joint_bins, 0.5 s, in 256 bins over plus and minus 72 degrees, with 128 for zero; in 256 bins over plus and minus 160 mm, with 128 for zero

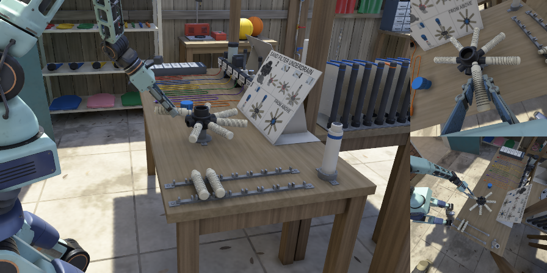R joints 4 36 34 122 84 -45 136, 549 91 132, 55 -27 -79, -51 -86 -5, 26. Torso joints 343. Base. Camera -93 -804 534, 61 68 -42, 75 -66 2

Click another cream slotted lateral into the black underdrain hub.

99 153 124 93 151 89 138 1 128 128 128 128
